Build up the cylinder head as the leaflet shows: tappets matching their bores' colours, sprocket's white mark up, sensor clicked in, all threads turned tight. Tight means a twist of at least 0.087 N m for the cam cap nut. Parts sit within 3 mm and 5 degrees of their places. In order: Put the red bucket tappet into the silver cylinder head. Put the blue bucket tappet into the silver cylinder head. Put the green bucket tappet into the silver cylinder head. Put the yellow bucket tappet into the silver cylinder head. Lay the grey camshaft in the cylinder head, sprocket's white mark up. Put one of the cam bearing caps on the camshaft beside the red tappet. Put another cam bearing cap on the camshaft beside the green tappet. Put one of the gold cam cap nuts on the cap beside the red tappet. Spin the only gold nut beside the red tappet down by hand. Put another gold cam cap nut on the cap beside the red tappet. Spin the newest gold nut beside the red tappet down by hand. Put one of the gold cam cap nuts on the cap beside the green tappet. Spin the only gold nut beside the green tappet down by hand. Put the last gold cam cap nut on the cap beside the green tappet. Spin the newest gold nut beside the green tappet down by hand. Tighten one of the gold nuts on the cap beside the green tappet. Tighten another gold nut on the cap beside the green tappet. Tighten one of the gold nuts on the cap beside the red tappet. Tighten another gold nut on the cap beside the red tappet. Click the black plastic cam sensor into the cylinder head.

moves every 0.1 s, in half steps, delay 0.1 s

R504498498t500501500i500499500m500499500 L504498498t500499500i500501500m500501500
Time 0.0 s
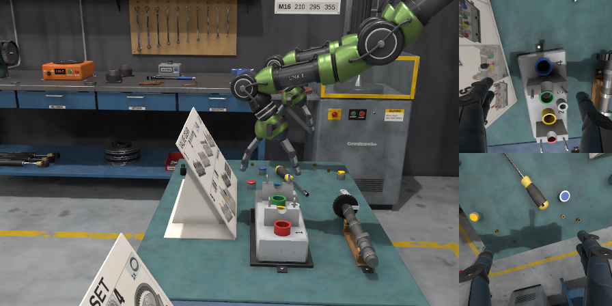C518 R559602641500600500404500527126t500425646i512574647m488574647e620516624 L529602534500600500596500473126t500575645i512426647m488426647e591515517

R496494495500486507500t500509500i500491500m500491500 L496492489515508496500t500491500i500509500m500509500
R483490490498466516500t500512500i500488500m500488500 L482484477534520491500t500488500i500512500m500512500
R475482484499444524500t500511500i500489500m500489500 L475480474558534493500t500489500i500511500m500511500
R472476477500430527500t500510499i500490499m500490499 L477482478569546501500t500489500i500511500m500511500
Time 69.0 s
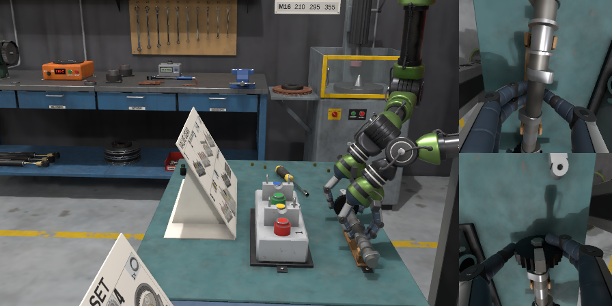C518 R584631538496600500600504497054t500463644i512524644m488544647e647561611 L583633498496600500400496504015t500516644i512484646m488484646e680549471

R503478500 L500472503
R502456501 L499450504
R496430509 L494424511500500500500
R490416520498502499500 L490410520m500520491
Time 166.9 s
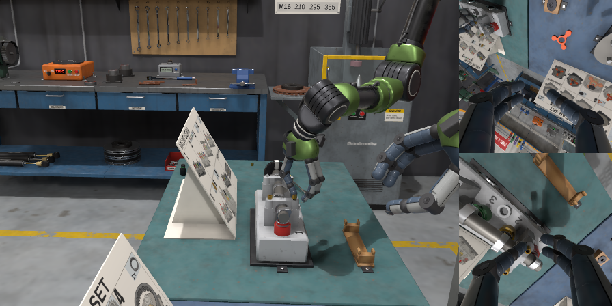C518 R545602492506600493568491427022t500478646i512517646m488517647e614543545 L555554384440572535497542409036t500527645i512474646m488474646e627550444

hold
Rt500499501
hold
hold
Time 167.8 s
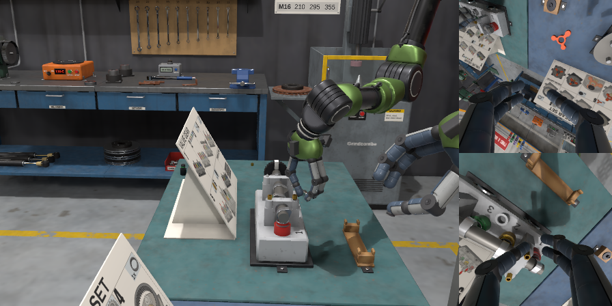C518 R547602493506600493564491424018t500482645i512517646m488517647e615543546 L555554383440572536497542409036t500527645i512474646m488474646e627550444

hold
hold
hold
R487498510499462502500
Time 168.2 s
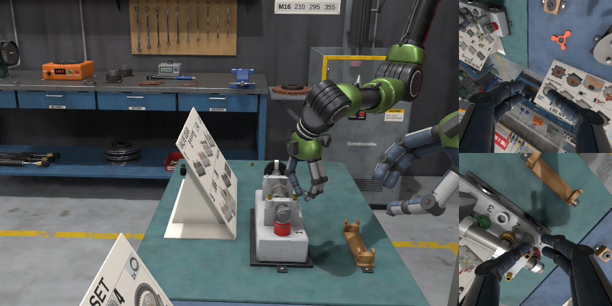C518 R546602493506600493564491424018t500482645i512517646m488517647e615543546 L555554383440572535497542409036t500527645i512474646m488474646e627550444

R471498516499422502500
R462500507500394500500
R467500491500386500500
R485498474499386502500
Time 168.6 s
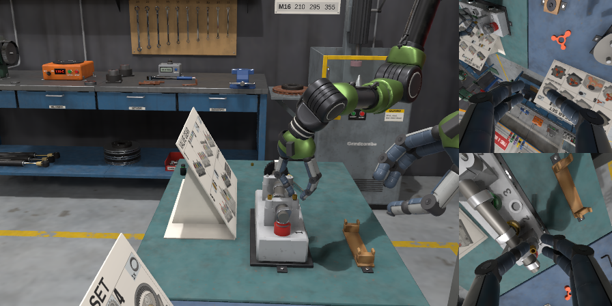C518 R542602494509600497590490459018t500482645i512517646m488517647e615545549 L555554383440572535497542409036t500527645i512474646m488474646e627550444

R505498469498386503500
R528498479498386503500
R542498494499392502500
R530498513497424500500
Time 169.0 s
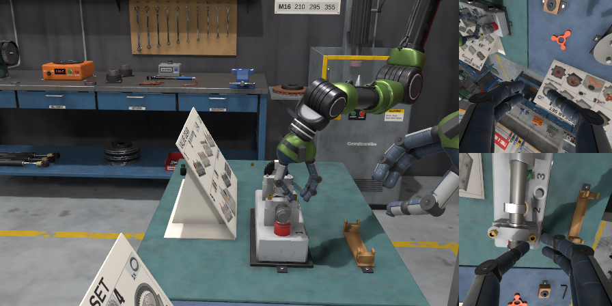C518 R543602490509600503596491526018t500482645i512517646m488517647e617546551 L555554383440572536497542409036t500527645i512474646m488474646e627550444

R511498523497466500500
R493500517498526499500
R486498505500574500500
R486500502500604500500
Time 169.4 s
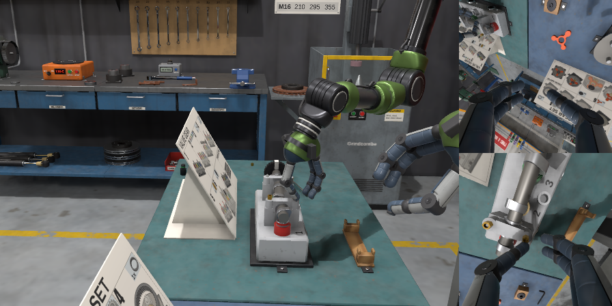C518 R545602492508600503592491539018t500481646i512517646m488517647e621548556 L555554383440572535497542409036t500527645i512474646m488474646e627550444

R488500506500614500500
R497498510500616500500
R507498510502618501500
R515498503503618500500
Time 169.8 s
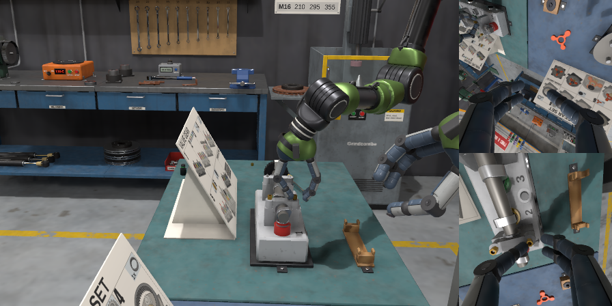C518 R542602492509600496596490475021t500479646i512517646m488517647e617546551 L555554383440572535497542409036t500527645i512474646m488474646e627550444

R518500496503612500500t500504499
R523498499503580500500t500506499
R521498508503536500500t500508498
R504498518502474501500
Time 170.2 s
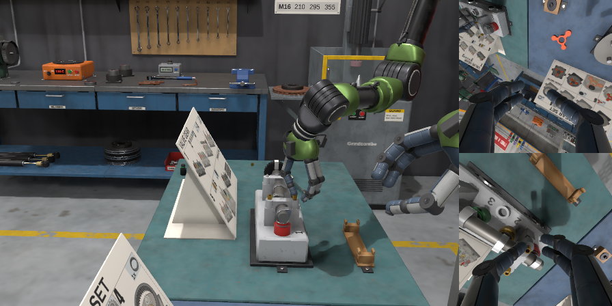C518 R545602492506600493566491425022t500478646i512517646m488517647e614543545 L555554384440572536497542409036t500527645i512474646m488474646e627550444

R480498520500426500500t500506498
R466500509500398500500t500501500
R466500492500388500500t500499500
R482498474499386502500t500498501
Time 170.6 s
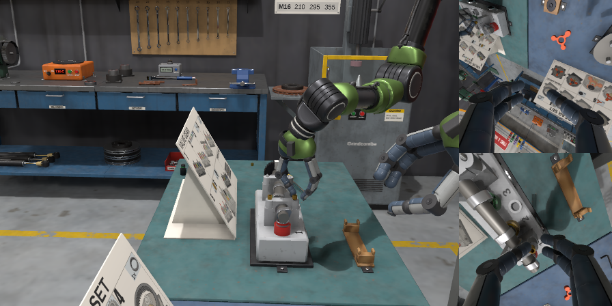C518 R542602494509600496591490459015t500485645i512517646m488517647e616545549 L555554383440572535497542409036t500527645i512474646m488474646e627550444

R504498468499384502500t500498501
R529498477499386502500
R544498495499392502500t500499500
R532498514498424503500t500499500
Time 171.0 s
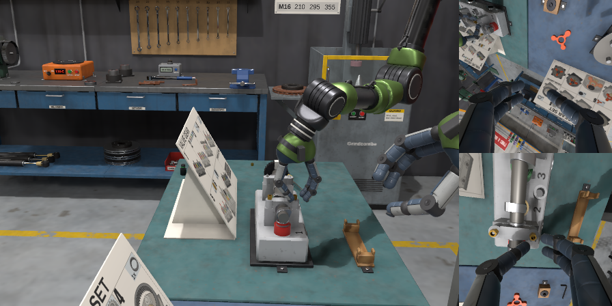C518 R543602490509600503596490526017t500483646i512517646m488517647e617546551 L555554383440572536497542409036t500527645i512474646m488474646e627550444

R511498526497466500500
R493500517498526499500
R486500505498574499500
R484500501500604500500
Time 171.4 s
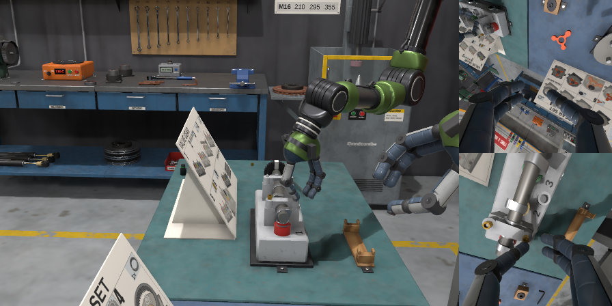C518 R545602492509600503591491539018t500481646i512517646m488517647e621548556 L555553383440572535497542409036t500527645i512474646m488474646e627550444

R489500504502614501500
R497498510502618501500
R507498510502618501500
R515498503502616501500t500502499
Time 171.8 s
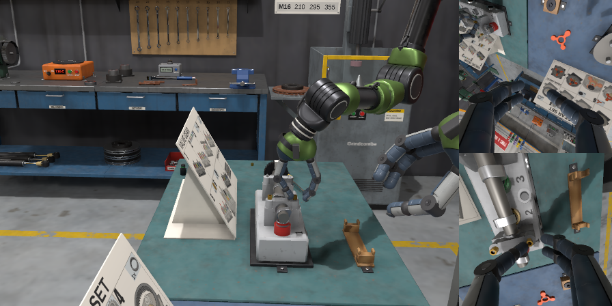C518 R542602492509600497596491474020t500479646i512517646m488517647e617546550 L555554383440572535497542409036t500527645i512474646m488474646e627550444

R519498494503610500500t500504499
R521498498501578498500t500506498
R521498508501534498500t500507498
R504498518500474500500t500508498
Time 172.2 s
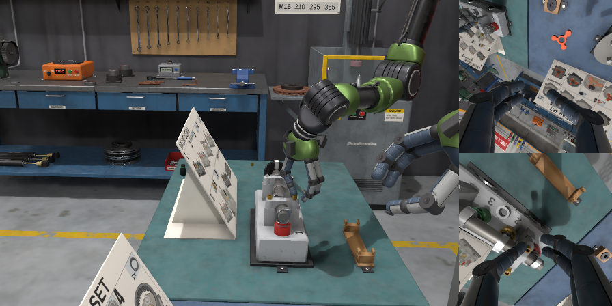C518 R545602492506600493566491425021t500478646i512517646m488517647e614543545 L555554384440572535497542409036t500527645i512474646m488474646e627550444

R483498520500426500500t500506498
R467498508500396500500t500501500
R466500492500386500500t500499501
R482498474499384502500t500497501
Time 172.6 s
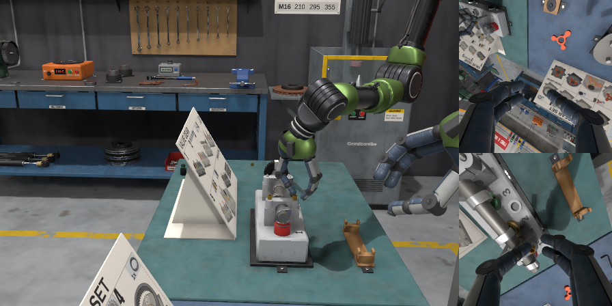C518 R542602494509600496591490459015t500485645i512517646m488517647e616545549 L555554383440572535497542409036t500527645i512474646m488474646e627550444

R504498468499386502500
R529498477499386502500
R543498492499392502500
R536498502498424503500
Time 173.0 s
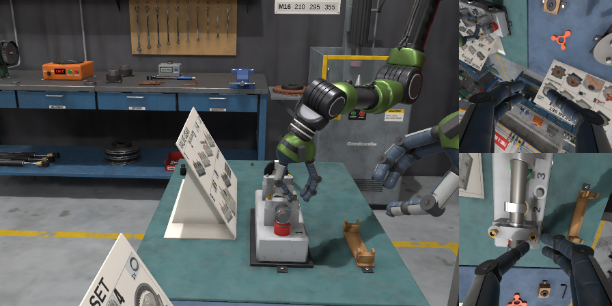C518 R543602490509600503596490526018t500482645i512517646m488517647e617546551 L555554383440572536497542409036t500527645i512474646m488474646e627550444

hold
R506498505497488500500
hold
R502500501
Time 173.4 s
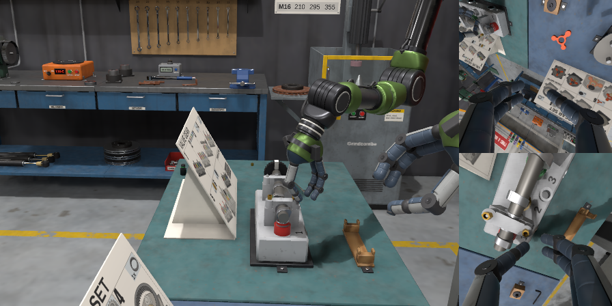C518 R546602490507600504586492550018t500482645i512517646m488517647e621548555 L555554383440572535497542409036t500527645i512474646m488474646e627550444

R502500501
R499498512
R495498521500506500500
R490498517500538500500
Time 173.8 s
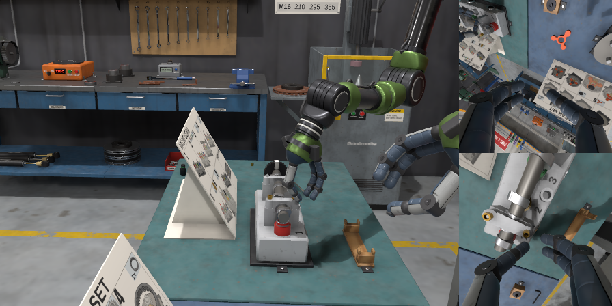C518 R545602491507600504586492550018t500482645i512517646m488517647e621548555 L555554383440572536497542409036t500527645i512474646m488474646e627550444

R485500507501576498500
R484498501500604500500
R488500506502614501500
R498500509502616501500
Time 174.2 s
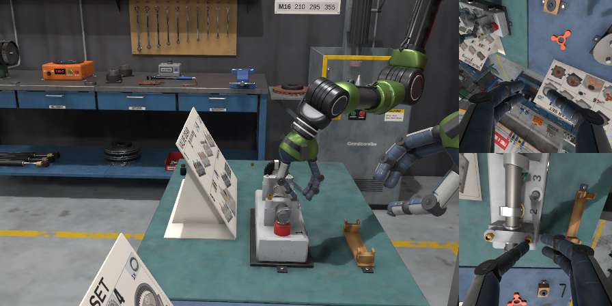C518 R543602491509600500599491508018t500482645i512517646m488517647e619547553 L555554383440572535497542409036t500527645i512474646m488474646e627550444

R507500510503616500500
R514500501503616500500t500502500
R520500497503610500500
R523498499502578501500t500505499
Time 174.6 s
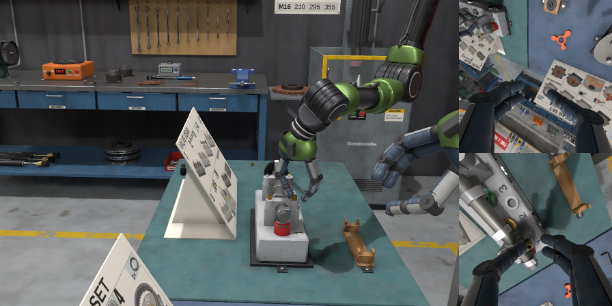C518 R543602492507600494581491442022t500478647i512517646m488517647e615544548 L555554384440572535497542409036t500527645i512474646m488474646e627550444

R523498509500534500500t500507498
R505498516501472498500t500508498
R483498520500426497500t500507498
R466498509500396500500t500501500
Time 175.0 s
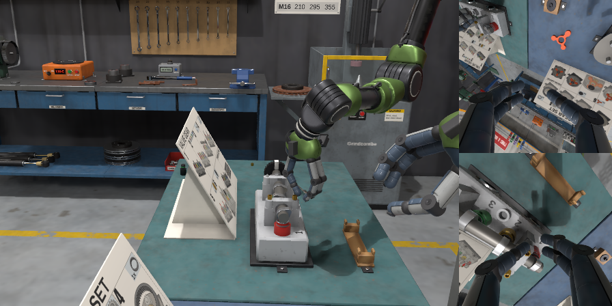C518 R545602494506600494573491432016t500483645i512517646m488517647e615544546 L555554383440572536497542409036t500527645i512474646m488474646e627550444

R466500492499386502500
R485500474499384502500t500498501
R505498466499386502500t500498501
R529498477499386502500t500498500
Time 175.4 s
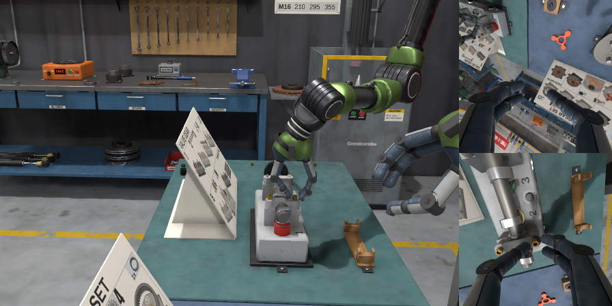C518 R540602492510600500599490492016t500484645i512517646m488517647e616545550 L555554383440572535497542409036t500527645i512474646m488474646e627550444

R542498494499392502500
R532498514499424502500
R511498523497466500500
R491500518497526500500
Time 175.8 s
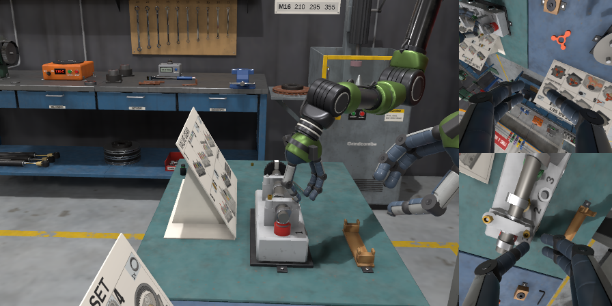C518 R545602491508600505588491547018t500482645i512517646m488517647e620548554 L555554383440572535497542409036t500527645i512474646m488474646e627550444

R485500504498574499500
R486500499500604500500
R489500504500614500500
R498498509502616501500
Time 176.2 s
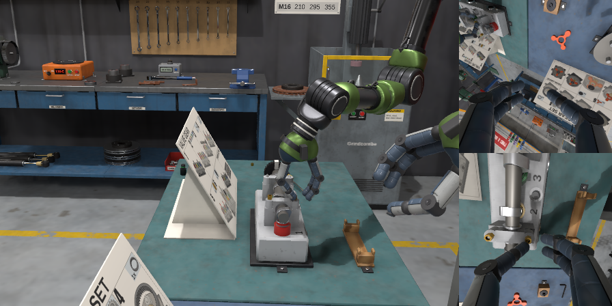C518 R543602491509600500599491508018t500482645i512517646m488517647e619547553 L555554383440572536497542409036t500527645i512474646m488474646e627550444

R507498510502616501500
R515498503503616500500
R520500497501610498500t500503500
R523500499501576498500t500505499
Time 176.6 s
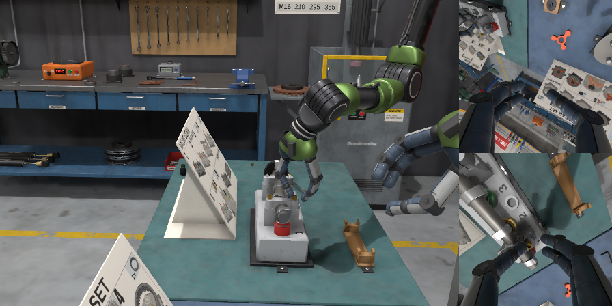C518 R543602492507600494581491442022t500478646i512517646m488517647e615544548 L555554384440572535497542409036t500527645i512474646m488474646e627550444

R524500508501532498500t500507499
R505500516501472498500t500508498
R483498520500426500500t500507499
R466498509500398500500t500501500
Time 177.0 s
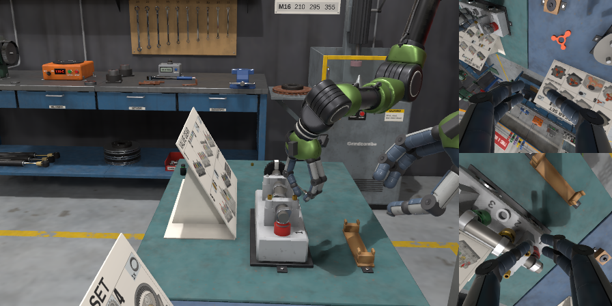C518 R545602493507600494573491432016t500483645i512517646m488517647e615544546 L555554383440572536497542409036t500527645i512474646m488474646e627550444

R466498492500388500500t500499500
R483498473499384502500t500498500
R505498466499384502500t500498500
R529498477499384502500
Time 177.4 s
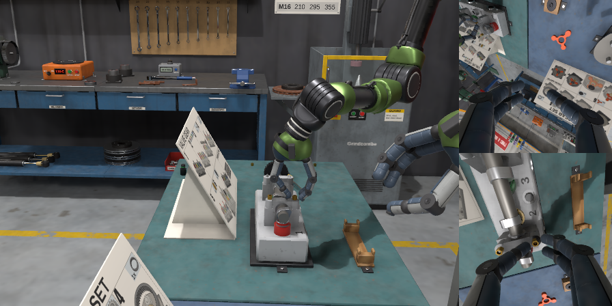C518 R540602492510600500599490492017t500483645i512517646m488517647e615545549 L555554383440572535497542409036t500527645i512474646m488474646e627550444

R542498494499392502500
R532498514496424502500
R511498523497468500500
R493498517497526500500
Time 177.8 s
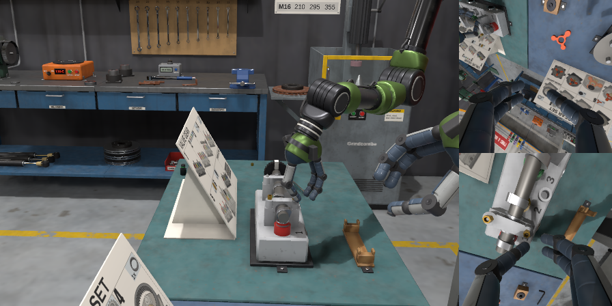C518 R545602491508600504588491547018t500482645i512517646m488517647e620548554 L555554383440572535497542409036t500527645i512474646m488474646e627550444

R485500504500574500500
R486500499500604500500
R489500504500614500500
R498498509500616500500
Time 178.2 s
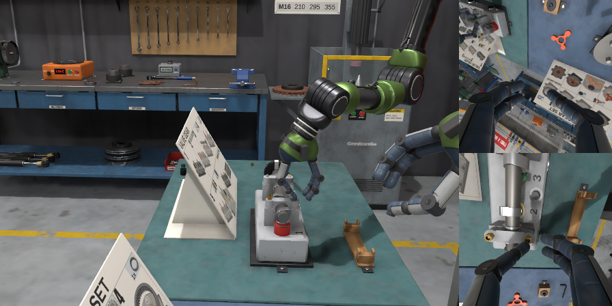C518 R543602491509600500599491508017t500482645i512517646m488517647e619547553 L555554383440572536497542409036t500527645i512474646m488474646e627550444

R507500510502608501500
R510500510503576500500
R510500507503540500500
R508500503
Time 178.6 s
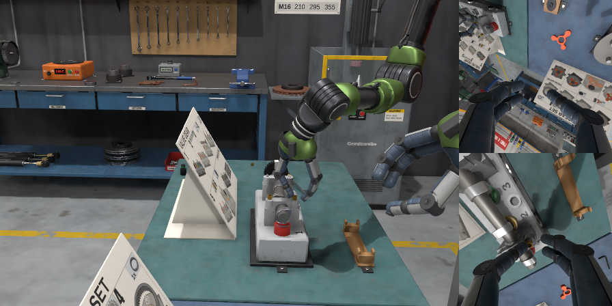C518 R543602493507600495587491452021t500479646i512517646m488517647e616545548 L555554383440572535497542409036t500527645i512474646m488474646e627550444

Rt500504499
hold
Rt500505499
R507500498498512499500
